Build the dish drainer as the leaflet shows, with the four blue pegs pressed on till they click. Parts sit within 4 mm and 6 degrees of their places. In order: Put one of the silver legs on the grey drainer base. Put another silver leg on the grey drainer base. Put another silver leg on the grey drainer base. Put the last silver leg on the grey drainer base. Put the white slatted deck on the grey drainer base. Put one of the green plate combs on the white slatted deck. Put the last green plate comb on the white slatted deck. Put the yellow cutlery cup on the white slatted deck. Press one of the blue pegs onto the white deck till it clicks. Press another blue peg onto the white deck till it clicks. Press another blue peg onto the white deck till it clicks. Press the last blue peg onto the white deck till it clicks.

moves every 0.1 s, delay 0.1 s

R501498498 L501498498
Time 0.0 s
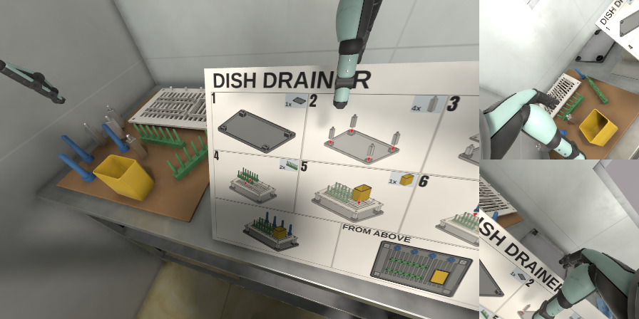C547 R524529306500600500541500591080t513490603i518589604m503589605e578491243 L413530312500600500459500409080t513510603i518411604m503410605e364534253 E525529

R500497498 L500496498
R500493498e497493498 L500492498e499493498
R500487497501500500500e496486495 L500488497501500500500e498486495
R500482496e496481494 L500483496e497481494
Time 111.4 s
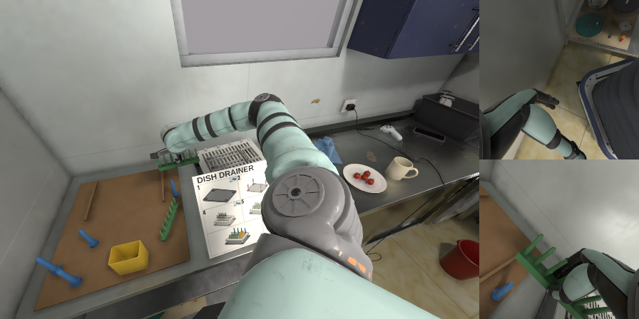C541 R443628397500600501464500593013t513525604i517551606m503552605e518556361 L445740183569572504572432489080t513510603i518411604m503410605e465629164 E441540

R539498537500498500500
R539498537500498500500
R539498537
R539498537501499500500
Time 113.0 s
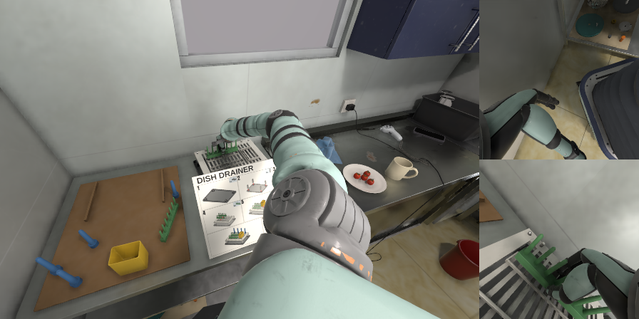C541 R481645434500600501459499591013t513525604i517551606m503552605e529566360 L445740183569573504573432489080t513510603i518411604m503410605e464629165 E441540

hold
R499497498e498496501
R499496498
R499496498
hold
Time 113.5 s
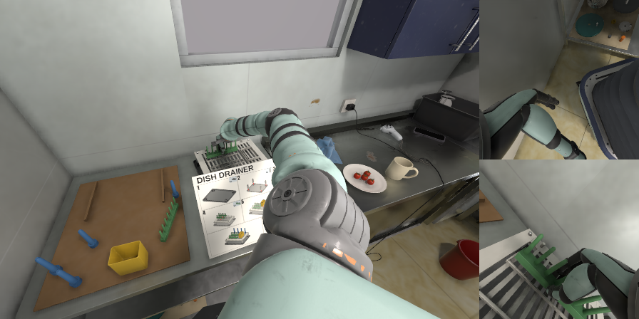C541 R481644434500600501459499591013t513525604i517551606m503552605e529564360 L445740183569572504572432489080t513510603i518411604m503410605e465629164 E441540

hold
R501501498500499501500
R501503498
R500505499500499501500
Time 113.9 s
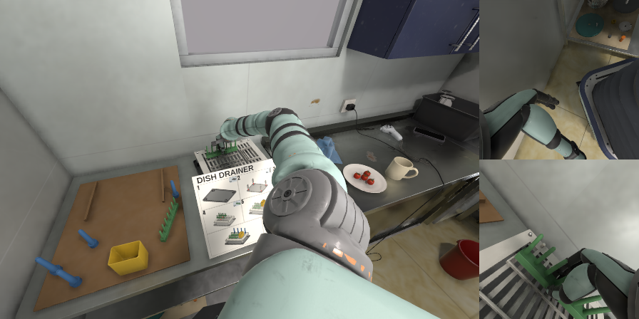C541 R481644433499600501459499591013t513525604i517551606m503552605e529565360 L445740183569573504573432489080t513510603i518411604m503410605e465629164 E441540

R500506499
R501506499
R500506498
R500503498
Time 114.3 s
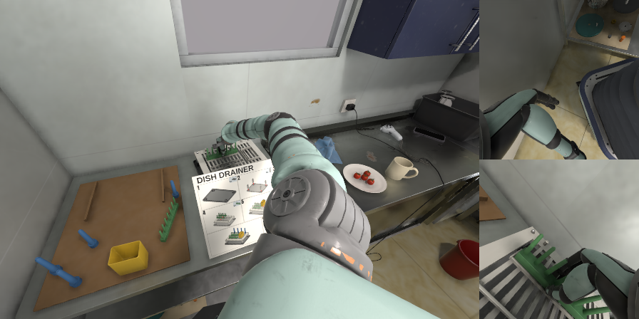C541 R481648433499600500458499591013t513525604i517551606m503552605e527568360 L445740183569573504572432489080t513510603i518411604m503410605e465629164 E441540

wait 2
Rt500506499i500496499m500499500
Rt500499500i500499500m500499500
Ri500501500m500501500
Rt500499500i500502500m500502500
Rt500499500i500503500m500503500
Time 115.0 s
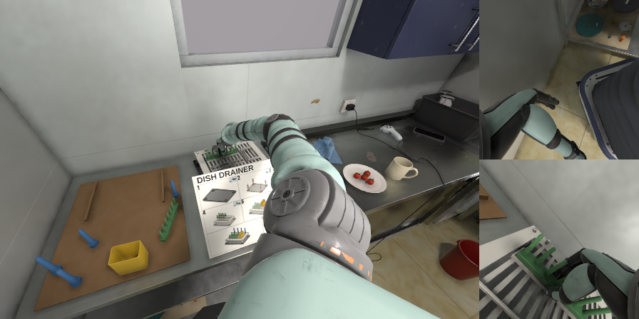C540 R481649433499600500458499591017t513523605i517553606m503552605e527568360 L445740183569573504573432489080t513510603i518411604m503410605e465629164 E441540

Rt500498500i500503500m500504500
Rt500491500i500510500m500511501
Rt500490500i500511500m500514501
Rt500494499m500510500
R500497499t500498500m500503500
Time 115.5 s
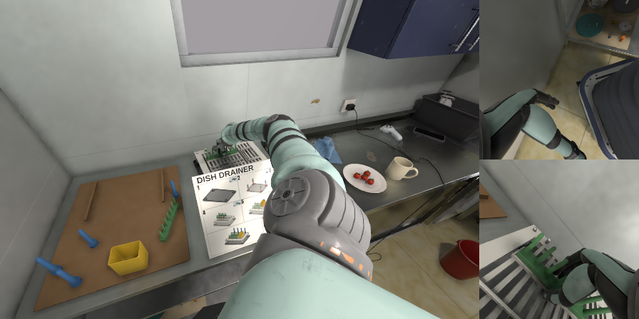C541 R481649433499600500458499591032t513516605i517561606m503562605e527569360 L445740183569573504573432489080t513510603i518411604m503410605e465629164 E441540

hold
hold
hold
hold
hold
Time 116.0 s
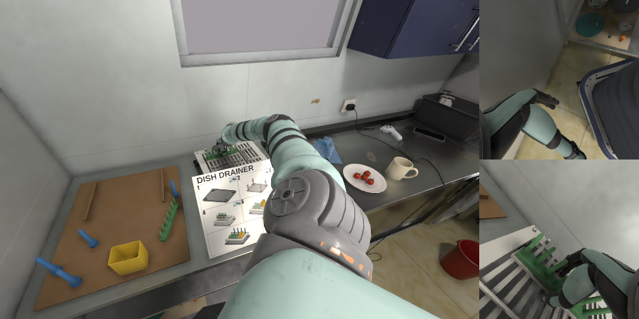C541 R481649433499600500458499591038t513514605i518565606m503565605e527569360 L445740183569573504573432489080t513510603i518411604m503410605e465629164 E441540

hold
R500488499
R500477499
R500468498
R500462498
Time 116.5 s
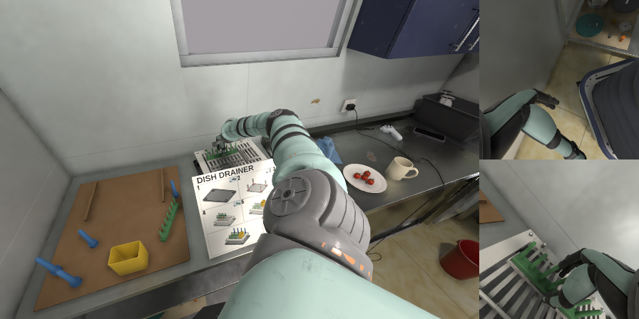C541 R481641433499600501458499591038t513514605i518565606m503565605e531563360 L445740183569572504572432489080t513510603i518411604m503410605e465629164 E441540

R500457498
R501454498
R500454499
R500455499
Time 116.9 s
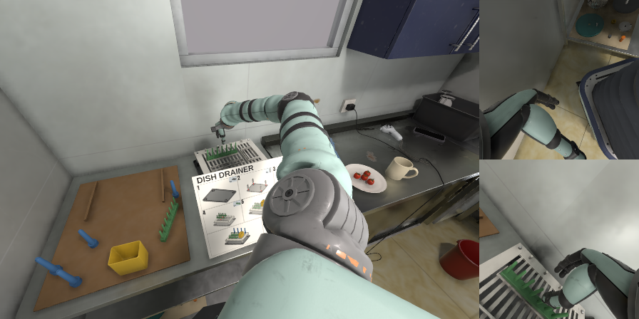C541 R481622434499600501458499591038t513514605i518565606m503565605e536552360 L445740183569573504573432489080t513510603i518411604m503410605e465629164 E441540

R500459499
R500467498
R500480498
hold
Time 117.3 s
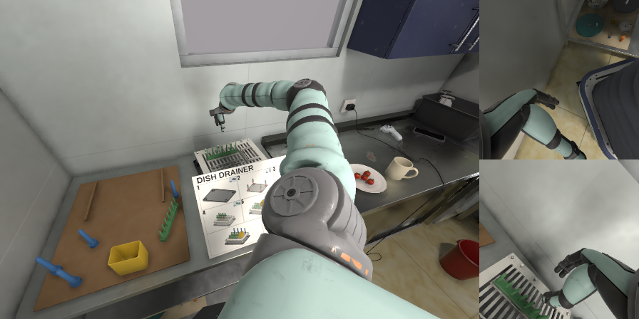C541 R481609433499600501458499591038t513514605i518565606m503565605e539546359 L445740183569573504573432489080t513510603i518411604m503410605e465629164 E441540

hold
hold
hold
hold
B499498506
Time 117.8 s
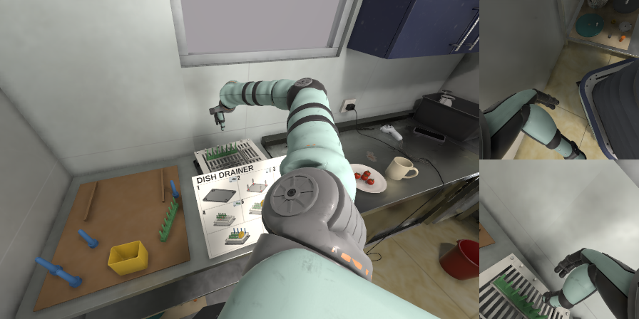C541 R481609433499600500458499591038t513514605i518565606m503565605e539546359 L445740183569573504573432489080t513510603i518411604m503410605e465629164 E441540

R500498499 B498495518
B497491531
B495488542
B494485552
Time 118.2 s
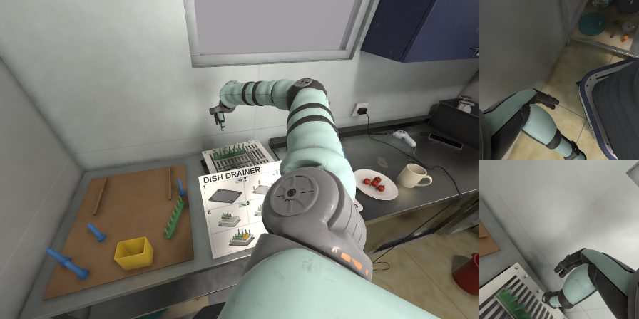C540 R481609434499600500458499591038t513514605i518565606m503565605e540546360 L445740183569572505572432489080t513510603i518411604m503410605e465629165 E441540

B494482560
B493480567
B492479572
B492478575
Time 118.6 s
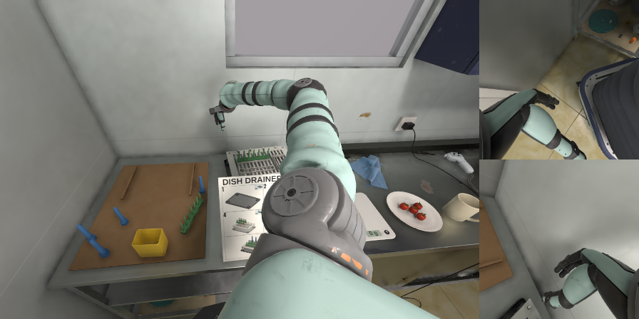C541 R481609434499600500458499591038t513514605i518565606m503565605e542546357 L445740183569573504573432489080t513510603i518411604m503410605e462629165 E441540

B493478575
B493479573
B493480568
B493482561
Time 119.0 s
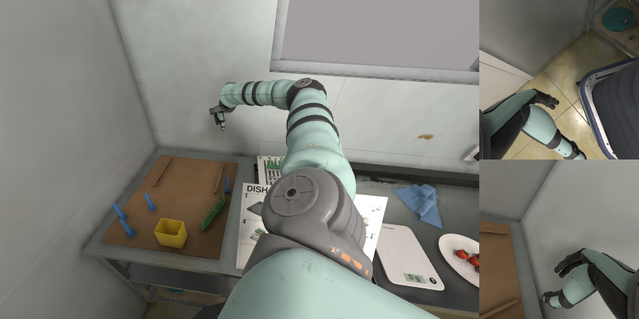C541 R481609433499600500458499591038t513514605i518565606m503565605e539546359 L445740183569573504573432489080t513510603i518411604m503410605e464629164 E441540

B494484553
B495487543
B497491531
B498495520
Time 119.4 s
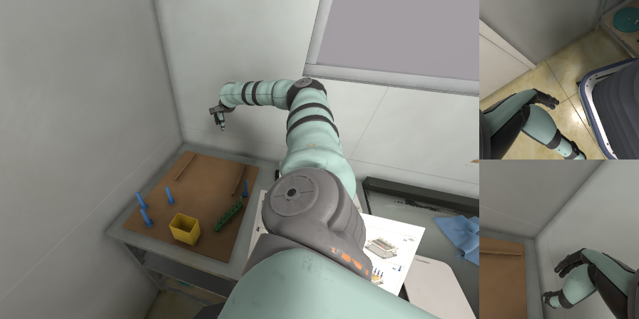C541 R480609433499600500458499591038t513514605i518565606m503565605e538546359 L444740183569573504573432490080t513510603i518411604m503410605e464629164 E441540

hold
hold
hold
hold
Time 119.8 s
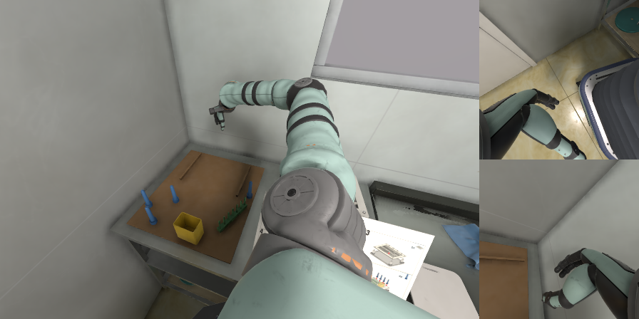C541 R481609433499600500458499591038t513514605i518565606m503565605e539546359 L445740183569572505572432489080t513510603i518411604m503410605e465629164 E441540

hold
hold
hold
hold
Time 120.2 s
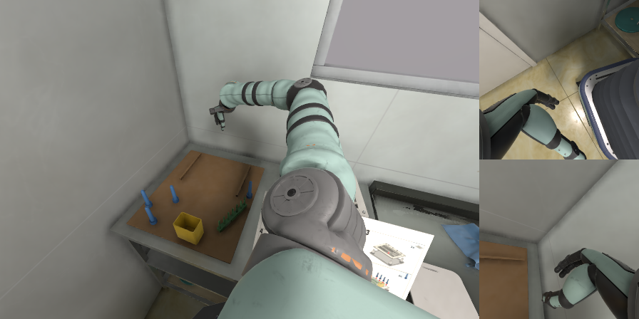C541 R481609433499600500458499591038t513514605i518565606m503565605e539546359 L445740183569573504573432490080t513510603i518411604m503410605e465629164 E441540

hold
R500499498500499499500
R501503494499496496500
R502508487498490492500
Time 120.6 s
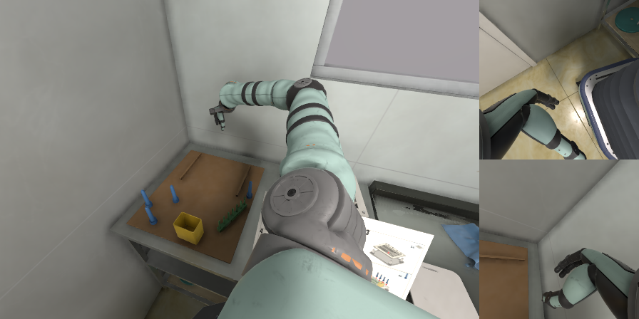C541 R481610433501600500455501589038t513514605i518565606m503565605e539546359 L445740183569573504573432489080t513510603i518411604m503410605e465629164 E441540

R502514480497483487500
R503518473495476482500
R505522465493469478500
R508524459492462476500
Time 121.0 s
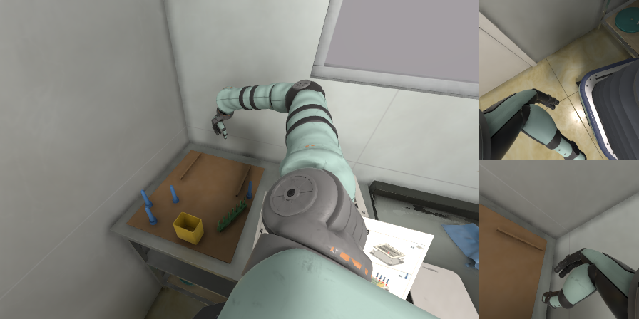C541 R483618421528596498430522568038t513514605i517565606m503565605e539547359 L445740183569573504573432489080t513510603i518411604m503410605e465629164 E441540

R510523455489454476500
R512522451486447476500
R513520450484441478500
R513516450481437481500
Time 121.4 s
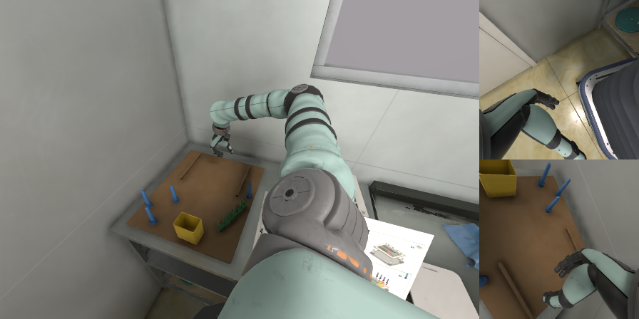C541 R488627404553584513415553507038t513514605i517565606m503565605e539549360 L445740183569573504573432489080t513510603i518411604m503410605e465629164 E441540

R512513451478434485500
R511511453475434490500
R510509455473435494500
R509507458472437497500e499513500
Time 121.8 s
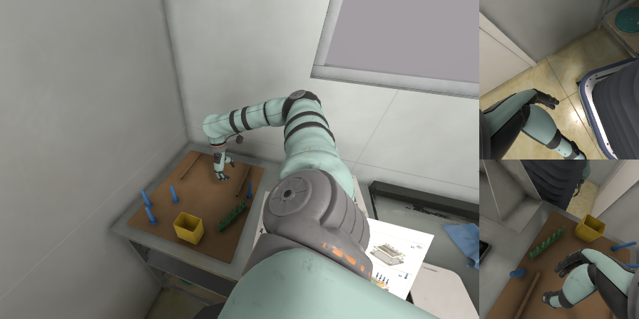C541 R494634382538584538476549416038t513514605i517565606m503565605e538554360 L445740183569573504573432489080t513510603i518411604m503410605e465629164 E441540

R507505461472442500500e499513500
R507503465473448503500
R506501469474455504500
R505500473477462504500
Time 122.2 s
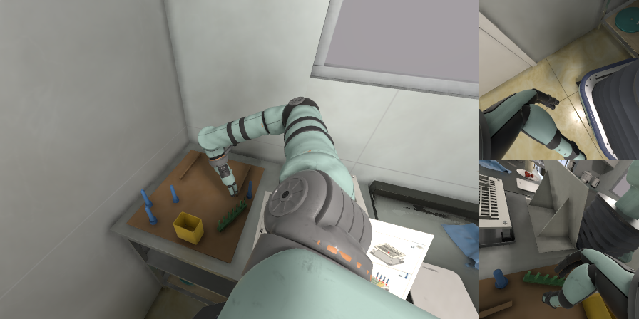C541 R496637366508598520549513414038t513514605i517565606m503565605e539558360 L445740183569573504573432489080t513510603i518411604m503410605e465629164 E441540

R503500479482471504500
R503499485487480503500
R502498491492489501500
hold
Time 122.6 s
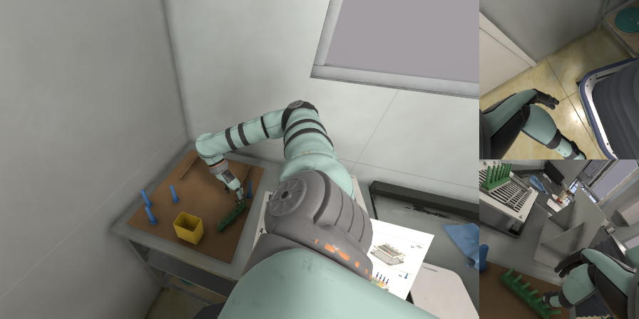C541 R496637359500600501574501432038t513514605i517565606m503565605e539559360 L445740183569573504573432489080t513510603i518411604m503410605e465629164 E441540

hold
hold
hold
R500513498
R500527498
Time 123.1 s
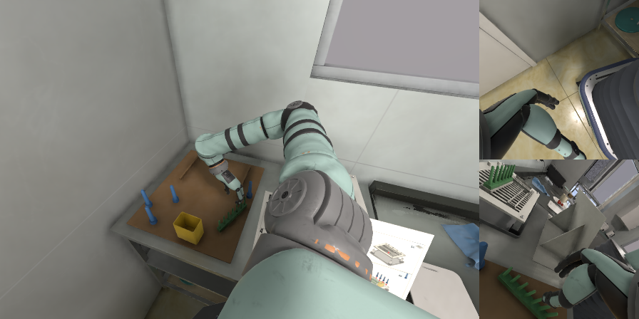C541 R496638359500600500575500433038t513514605i517565606m503565605e538559360 L445740183569573504573432489080t513510603i518411604m503410605e465629164 E441540

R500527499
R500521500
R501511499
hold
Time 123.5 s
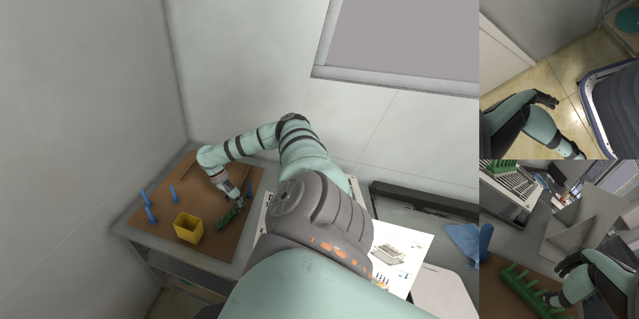C541 R497649359501600500574499433038t513514605i517565606m503565605e536568359 L445740183569573504572432489080t513510603i518411604m503410605e465629164 E441540

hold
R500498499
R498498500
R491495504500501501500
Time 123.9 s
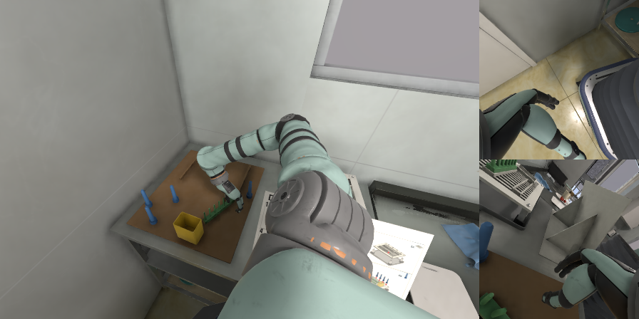C540 R496649359501600500575500433038t513514605i517565606m503565605e536568359 L445740183569573504573432489080t513510603i518411604m503410605e465629164 E441540

R482492509500502501500
R475491513500504500500
R472492515500505500500
R478501511
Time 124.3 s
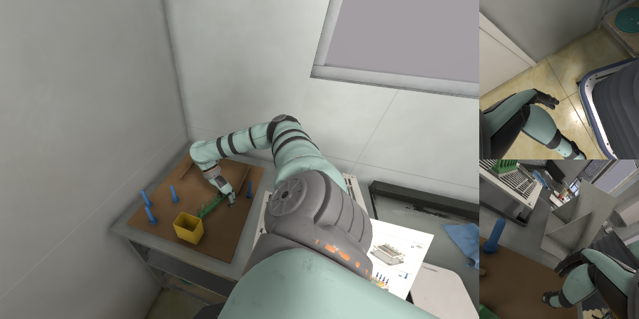C541 R488647364500600499571500430038t513514605i517565606m503565605e530569359 L445740183569573504573432489080t513510603i518411604m503410605e465629164 E441540

R488509506501502501500
R496507502
hold
hold
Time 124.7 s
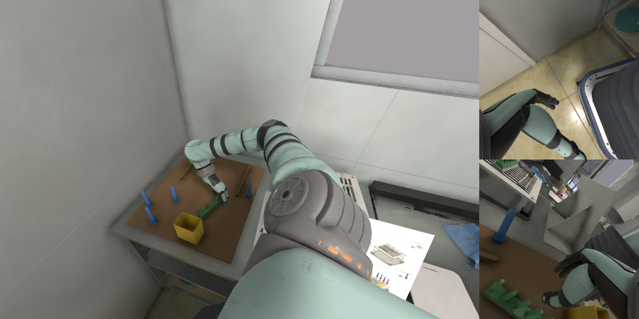C541 R483650366499600500569500428038t513514605i517565606m503565605e524573359 L445740183569572504572432489080t513510603i518411604m503410605e465629164 E441540

hold
R494495502500498500500
R488491506500496500500
R483491509500495499500
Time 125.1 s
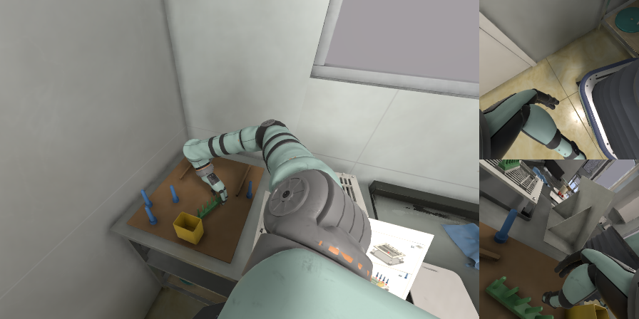C541 R480648368499600500572500430038t513514605i517565606m503565605e522572359 L445740183569573504573432489080t513510603i518411604m503410605e465629164 E441540

R482494510501494499500
R488501506501495500500
R494507502
R498505500
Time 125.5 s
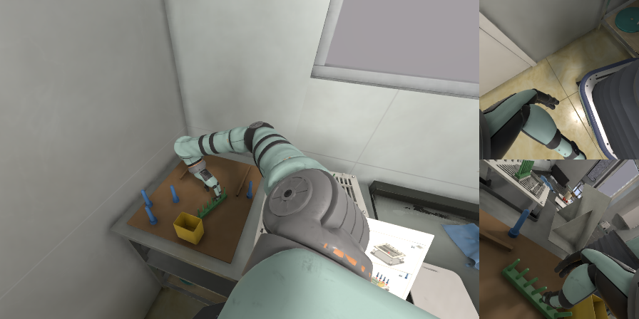C541 R475649371500600500576500435038t513514605i517565606m503565605e515575358 L445740183569572504572432489080t513510603i518411604m503410605e465629164 E441540

R501501499
hold
hold
R500510499
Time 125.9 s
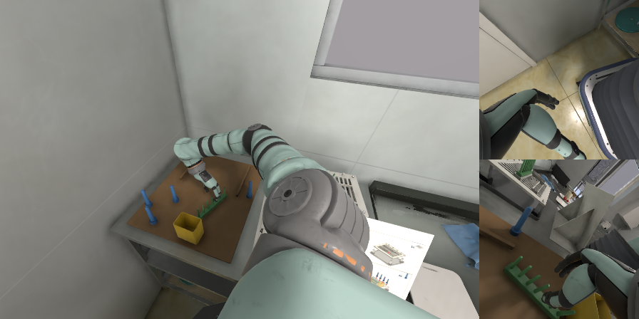C541 R475650371500600500576500435038t513514605i517565606m503565605e514575358 L445740183569573504572432489080t513510603i518411604m503410605e465629164 E441540

R500522499t500504500i500496500m500497500
R500527499t500505499i500496499m500499499
R500528499t500509499i500494499m500498500
R501525498t500501500i500498500
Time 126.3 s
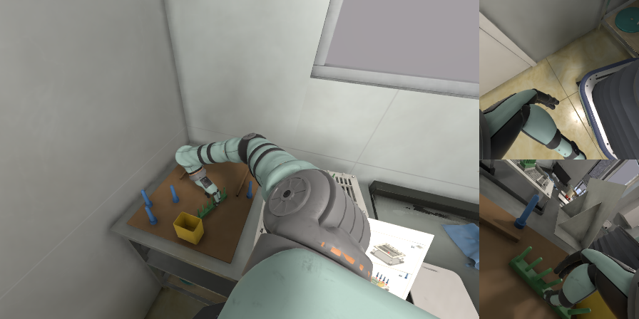C541 R475660371500600500576500435031t513518604i517561605m503563605e511581355 L445740183569572504572432489080t513510603i518411604m503410605e465629164 E441540

R501518499t500503500i500497500m500498500
R501509499t500497500i500501500m500498500
hold
hold
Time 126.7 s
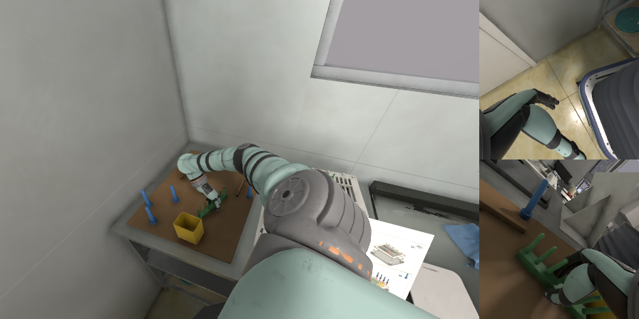C541 R475667371500600500576500435028t513520604i517559605m503561605e508587352 L445740183569572504572432489080t513510603i518411604m503410605e465629164 E441540

Rt500502500i500497500m500498500
Rt500504500i500496500m500495500
Ri500495500
Rt500504500i500495500m500495500
Rt500503500i500495500m500495500
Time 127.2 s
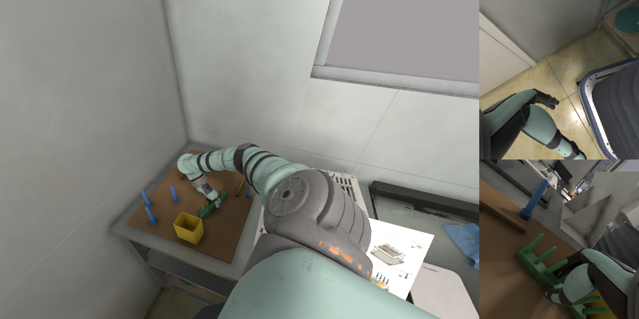C541 R475667371500600500576500435023t513521604i517557605m503557605e508587352 L445740183569572504572432489080t513510603i518411604m503410605e465629164 E441540

Rt500503500i500495500m500495500
Rt500503500i500495500m500495500
Rt500499500i501500500m500497500
Rt500503499i500498499m500499499
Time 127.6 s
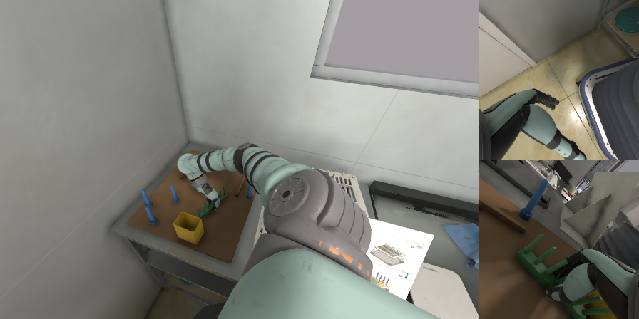C541 R475667371500600500576500435015t513524605i518552606m503552606e508587352 L445740183569572504572432489080t513510603i518411604m503410605e465629164 E441540

Rt501508498i500495498m500499499
Rt501512497i499493498m500498499
Rm500497499
Rm500496498
Ri500493498
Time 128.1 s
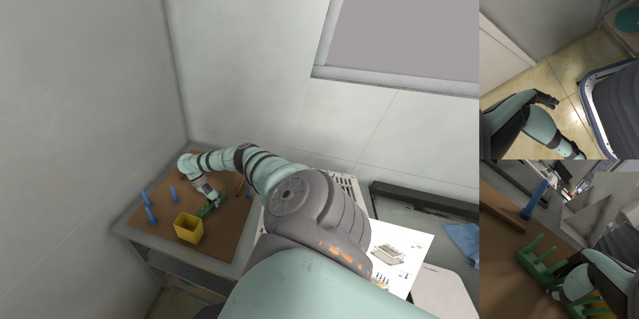C541 R475667371500600500576500435014t513525604i517551605m503552605e508587352 L445740183569572504572432489080t513510603i518411604m503410605e465629164 E441540

hold
R500496499m500497499
R500487499
R501476499
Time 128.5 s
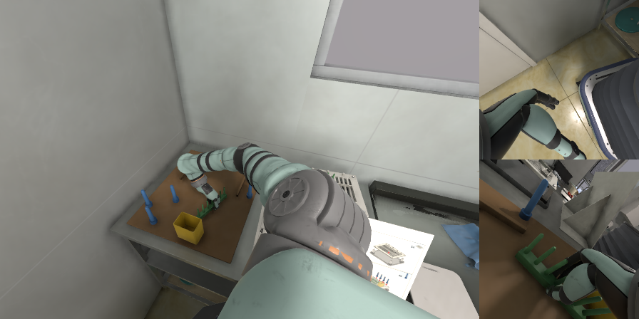C541 R475666371500600500576500435014t513525604i518551605m503551605e509586353 L445740183569572504572432489080t513510603i518411604m503410605e465629164 E441540

R501469499500504500500
R501467500500510500500
R501473500499515500500
R500481500499517500500
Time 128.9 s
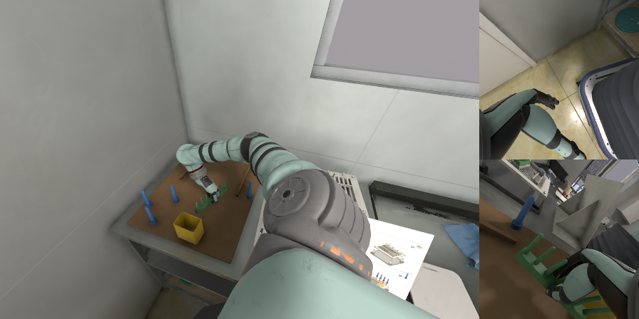C541 R475654372500600501569501427014t513525604i518551605m503551605e515578357 L445740183569572504572432489080t513510603i518411604m503410605e465629164 E441540

R500486500500518500500
R501488500500518500500
R501489499499518500500
R501489499499518500500
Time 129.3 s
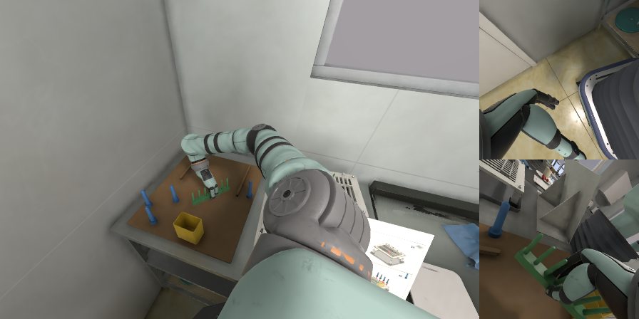C541 R475649372500600501550501413014t513525604i518551605m503551605e518575358 L445740183569572504572432489080t513510603i518411604m503410605e465629164 E441540

R501489500500518500500
R501489500500518500500
R501490499500518500500
R501490499500518500500e512490502
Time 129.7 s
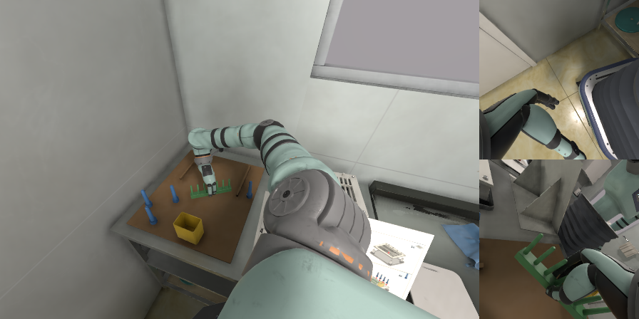C541 R475645372500600500524500403014t513525604i518551605m503551605e522572359 L445740183569572504572432489080t513510603i518411604m503410605e465629164 E441540

R501490500500518500500
R500489500500518501500
R500489500500518501500
R501490500500518500500
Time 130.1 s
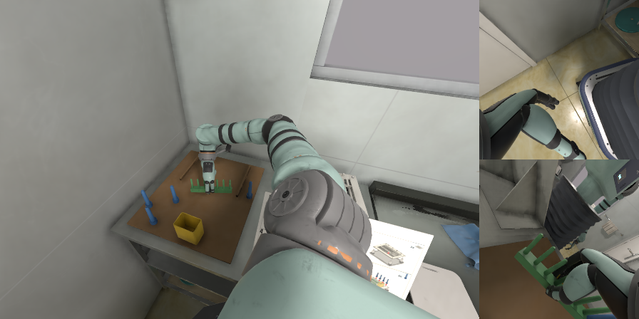C541 R475642372500600501496501400014t513525604i518551605m503551605e528569360 L445740183569573505573432490080t513510603i518411604m503410605e464629165 E441540

R501490500499518500500
R501490500499518500500
R501489500500518500500
R501489500500518501500
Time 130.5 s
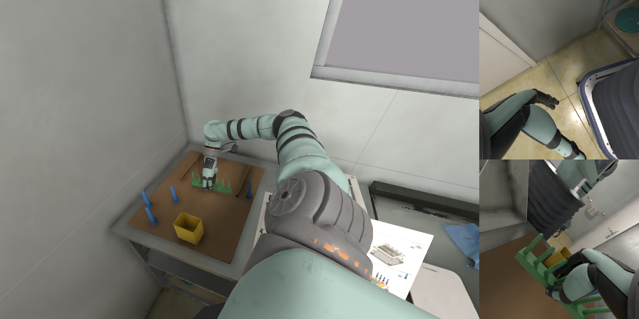C541 R476638373501600500465500406014t513525604i518551605m503551605e536564359 L445740183569573504573432489080t513510603i518411604m503410605e464629164 E441540

R501490500500518501500
R501490500500518500500
R501490500500518500500
R501490500500518500500
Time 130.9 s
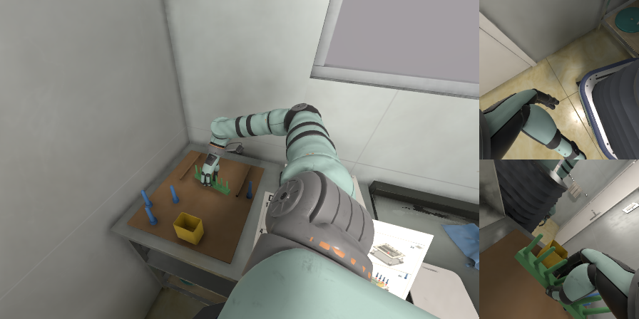C541 R476634374500600500440500420014t513525604i518551605m503551605e543559358 L445740183569573504573432489080t513510603i518411604m503410605e464629165 E441540

R501490501500518500500
R501489501500518501500
R501490500500518501500e511483498
R501490500500518500500
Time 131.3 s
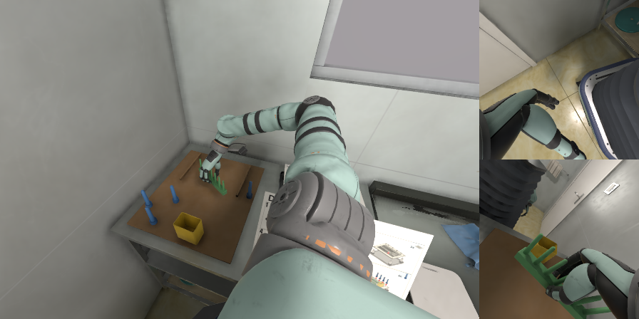C541 R476630374500600500422500437014t513525604i518551605m503551605e548554357 L445740183569573504573432489080t513510603i518411604m503410605e464629165 E441540

R501490501500518500500
R501490501500518500500
R501490501500518500500
R501490501500517500500
